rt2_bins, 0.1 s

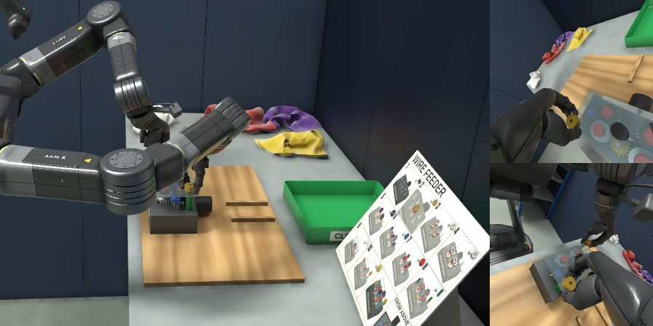R 514 -46 125, 0 0 -100, -49 87 0, 23, tips 15 27 125, 24 66 126, 6 66 126, -10 40 66, -21 39 59. L 445 115 125, 0 0 -100, -49 -87 0, 22, tips 15 -27 125, 25 -62 126, 7 -65 127, -10 -40 66, -22 -39 59. Base. Camera 340 -1445 762, 19 91 -38, 98 -18 8

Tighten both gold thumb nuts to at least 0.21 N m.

0 128 128 128 128 128 93 240 128 132 126 128 126 127 128 126 127 128 128 127 128 128 127 128 128 128 128 128 91 241 128 125 127 128 129 127 128 129 128 128 128 127 128 128 126 128 128 128
